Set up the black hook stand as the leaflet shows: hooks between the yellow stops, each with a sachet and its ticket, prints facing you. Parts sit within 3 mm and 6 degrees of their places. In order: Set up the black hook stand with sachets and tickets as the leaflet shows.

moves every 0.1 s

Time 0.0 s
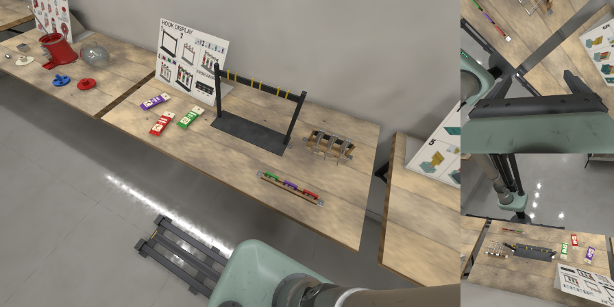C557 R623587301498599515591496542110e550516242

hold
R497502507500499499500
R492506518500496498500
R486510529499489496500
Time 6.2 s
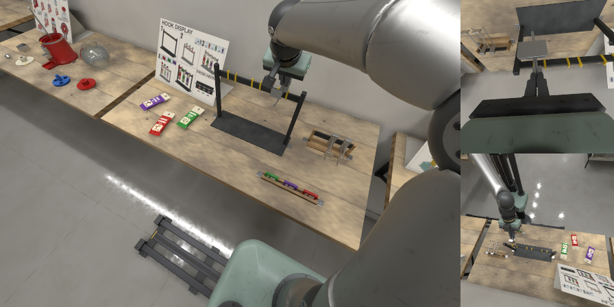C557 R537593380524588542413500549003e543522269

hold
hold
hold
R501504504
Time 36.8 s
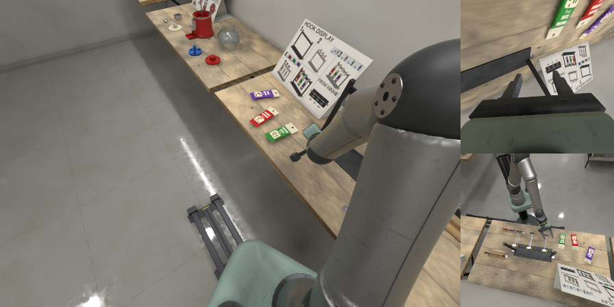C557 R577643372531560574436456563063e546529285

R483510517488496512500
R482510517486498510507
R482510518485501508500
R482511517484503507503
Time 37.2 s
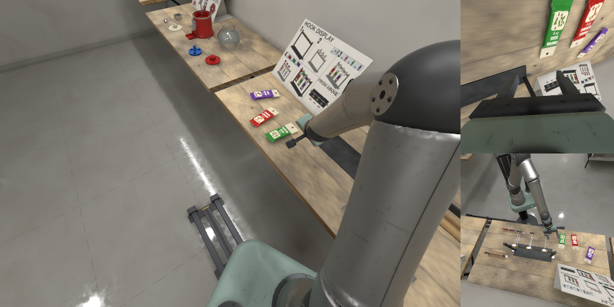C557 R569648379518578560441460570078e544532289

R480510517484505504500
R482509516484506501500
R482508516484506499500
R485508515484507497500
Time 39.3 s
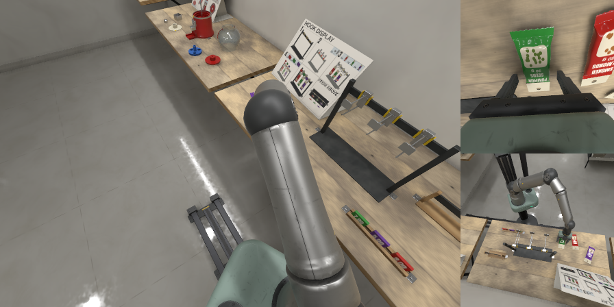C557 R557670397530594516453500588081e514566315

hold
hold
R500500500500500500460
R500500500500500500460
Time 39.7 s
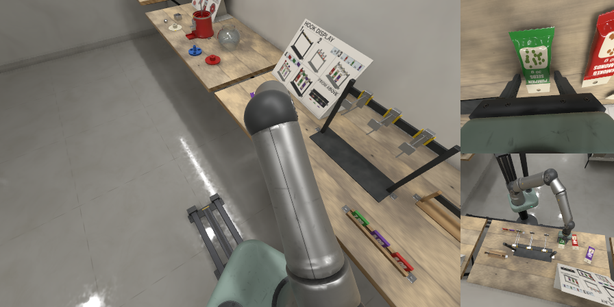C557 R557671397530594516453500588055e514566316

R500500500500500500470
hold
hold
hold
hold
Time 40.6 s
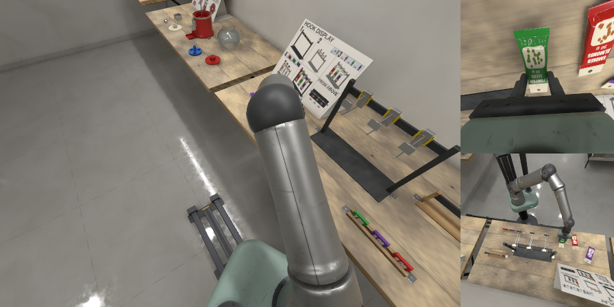C557 R558662395529593521453495588042e515558311

R510475483513496502500
R511480483515494501500
R511484483515492500500
R512484482515491499500
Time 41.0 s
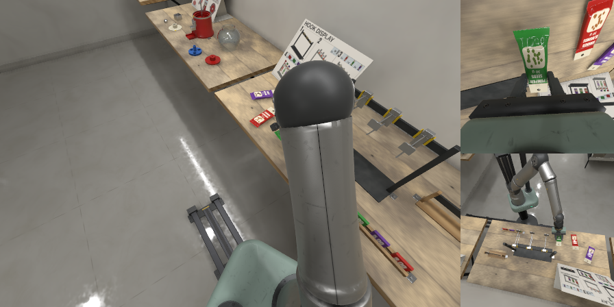C557 R563652387524586544446475580042e524541299

R512484481515492497500
R512484480515493495500
R512485478515495493500
R514485477515498492500
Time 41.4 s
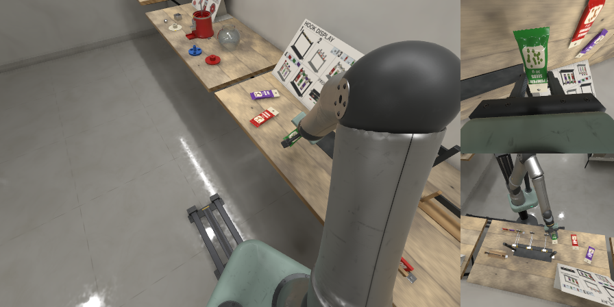C557 R569645378525572565435462566042e536531287

R514486478513501490500
R515487479511504488500
R514488480510507487500
R514490480509509487500
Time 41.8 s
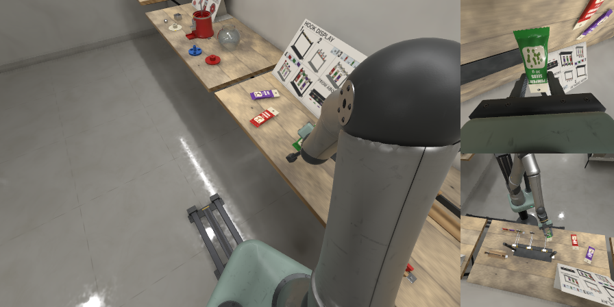C557 R574640369536556575432461562042e533529284

R514491481507510486500
R513491482505510486500
R512492483504510486500
R512492483503510485500e475512510
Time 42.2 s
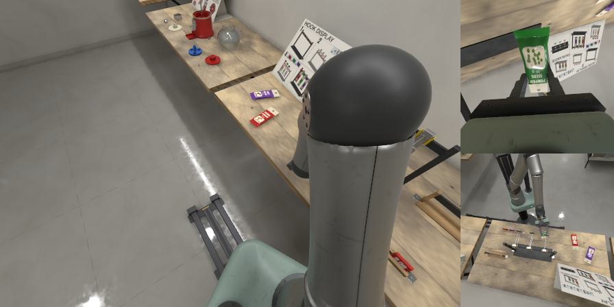C557 R580635361557538573434469568042e525531286

R512492483502510484500
R511492483501509484500
R511493484500509484500
R511493484499509484500
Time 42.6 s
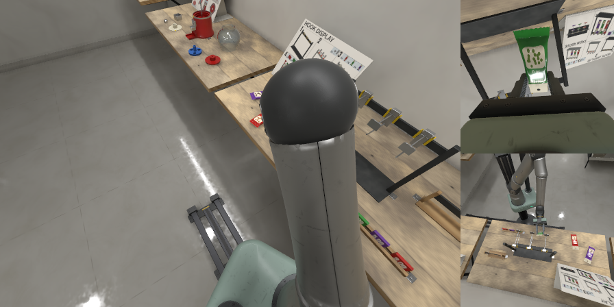C557 R586631352576518563439485578042e515538291

R514492483499508485500
R517492482499507486500
R517493486499506489500
R515495492500505493500
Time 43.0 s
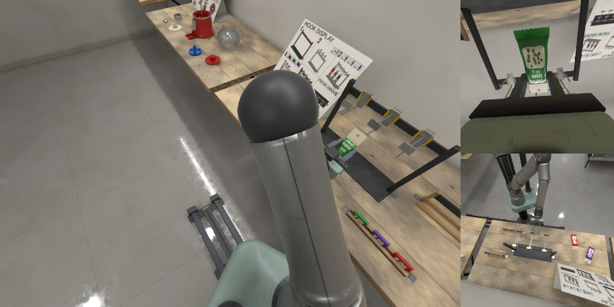C557 R593628345584503554446498584042e510544296

R510498496500503497500
R503500499500501499500
hold
hold
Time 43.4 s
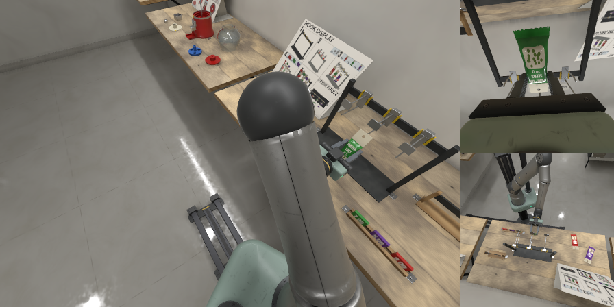C557 R595627344586500552448500586042e510545298

hold
hold
R505501504501500499500
R511502508501500498500
R512503508501500497500
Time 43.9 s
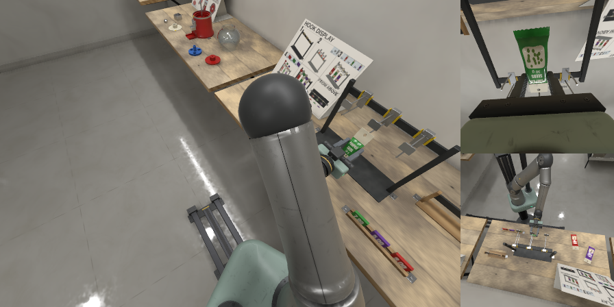C557 R599628346586498552448500586042e511548300

R510503505502500497500
R508503505502500497500
R508502505503500496500
R508502505503500495500
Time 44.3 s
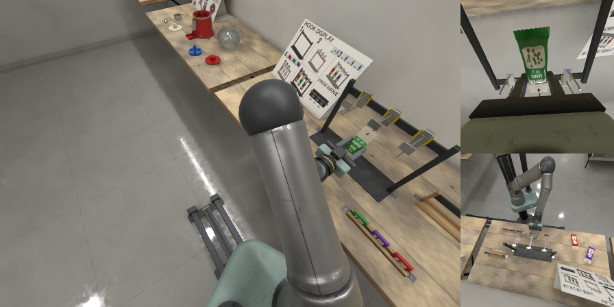C557 R602629349585491551448499586042e511554306

R509502505503500495500
R510500506504500494500
R511500507504500493500
R512500507504500492500
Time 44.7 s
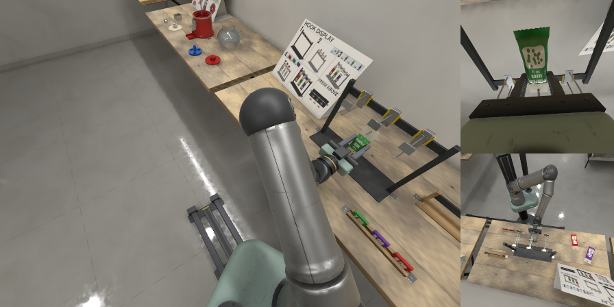C557 R607629351584479550448500586042e512562313

R512500506504500492500
R511500507504500493500
R511500506504500494500
R510500505503500496500
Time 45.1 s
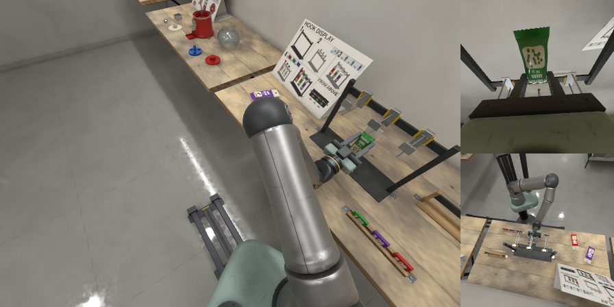C557 R612629354581468549449500586042e514572319

R507501505502500497500
R504501503
hold
hold
hold
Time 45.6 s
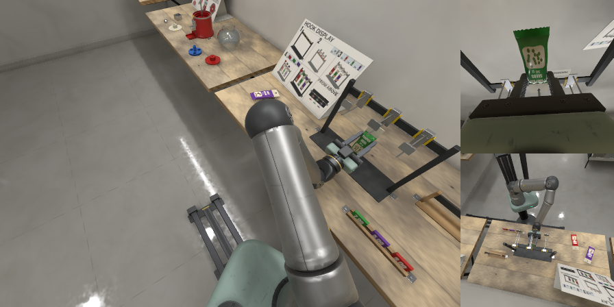C557 R614630355581466548449500586042e516575321

R500500500500500500534
hold
hold
hold
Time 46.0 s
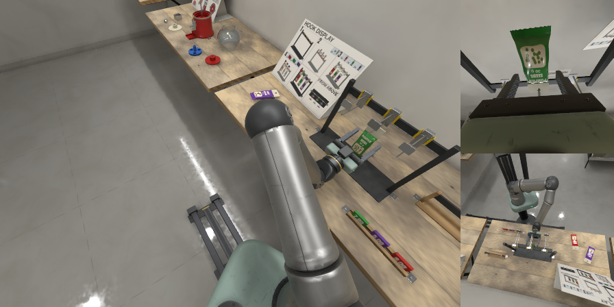C557 R614630355581466548449500586076e516575321

hold
hold
R488500493
R476500487499499501500
R467502487498497503500
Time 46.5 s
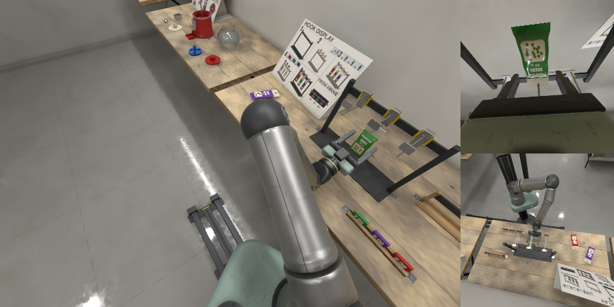C557 R608630352580467549448500585076e512573319

R466505491497496506500
R469507501497494510500
R476509510497493512500
R482511515497493514500
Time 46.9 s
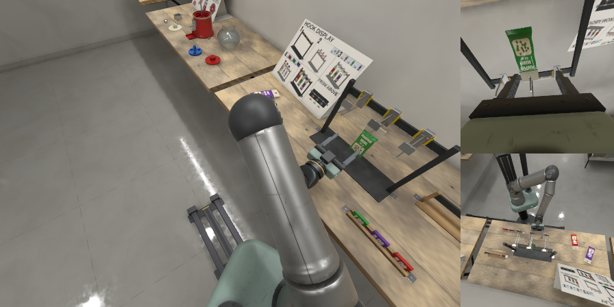C557 R595633352579480557441496581076e507564312

R484510516498492516500
R486509517497492516500
R487509517497491515500
R487508517497490515500
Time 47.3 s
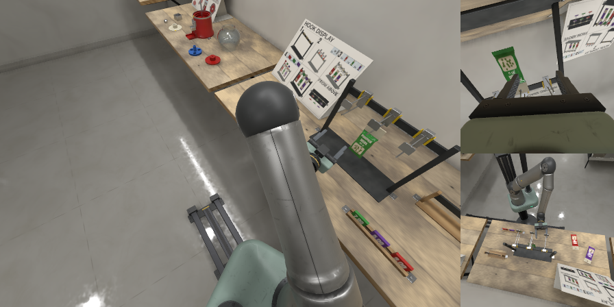C557 R588637360574501567434484573076e511554306

R487508517496490515500
R486508518495490515500
R486508518495489514500
R486508518494489514500
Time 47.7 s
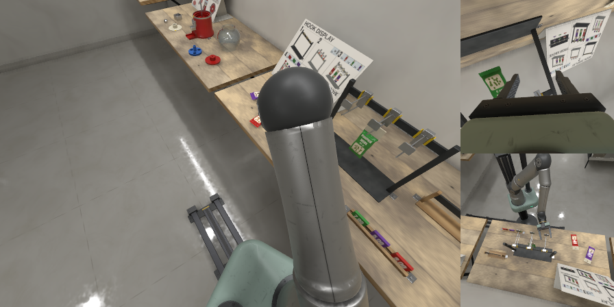C557 R582641368560521577428473563076e518545301

R485508519493489513503
R485507519492490513500
R484507519491490513500
R483507520490490512500
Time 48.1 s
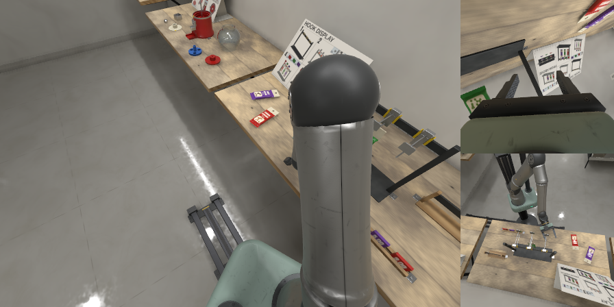C557 R575644376541541581425465556079e527539297

R482508521489491512500
R481508523487493511500
R480508524486495510503
R479508524485498509500
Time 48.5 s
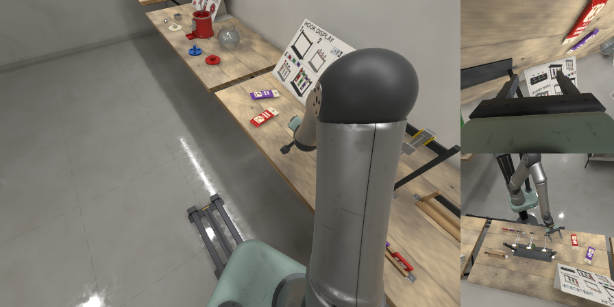C557 R566648387524562575425463554082e534537295

R479508524484501508500
R477507525484503507500
R478507525484505505500
R478507523483507503500e474523519
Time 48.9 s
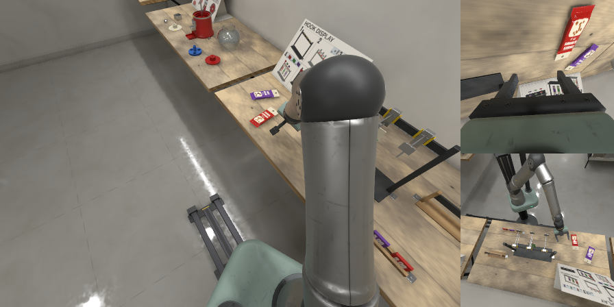C557 R557651398520580556431470566082e528542301

R476506523483507502500e476527521
R477506523484506501500
R474507524484504500500
R473508526486500498500
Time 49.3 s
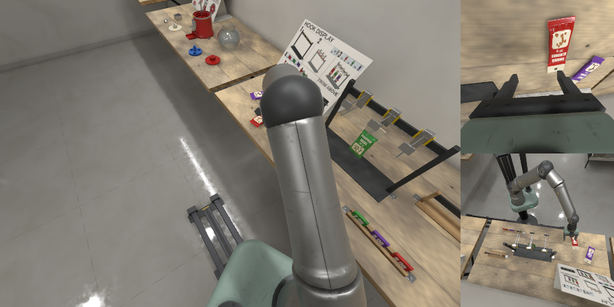C557 R546654408523592532438488578082e519557311

R473509526489497497500
R480511521493496497500
R487512516497496498500
R494507509
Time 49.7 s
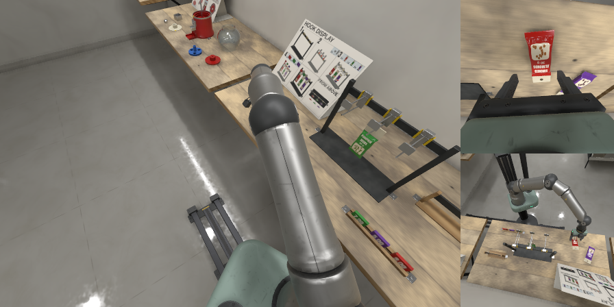C557 R537659418525594522434500575082e517572320

hold
R500499500
hold
hold
hold
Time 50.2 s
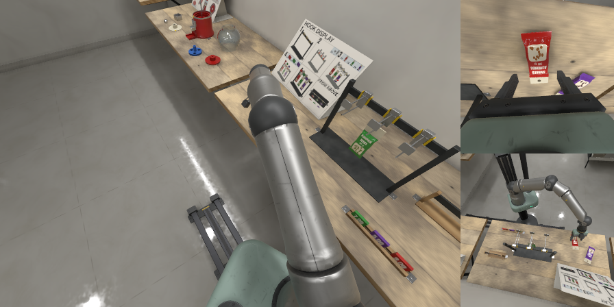C557 R536659418525594522434500575082e517573320

R502507503
R504515505500501500500
R506520506
R506519506501501500500
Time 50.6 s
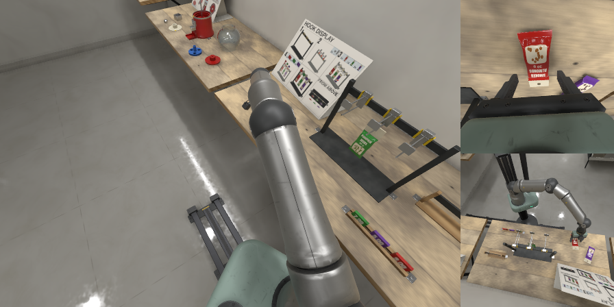C557 R537664420525594522434500575082e518578322

R504517505
R503513504500501500500
R502507503
hold
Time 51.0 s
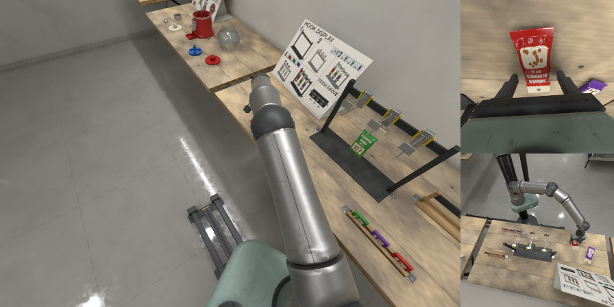C557 R539670422526594522435500576082e519583325

hold
R500500499500500500460
R500500500500500500460
R500500500500500500470
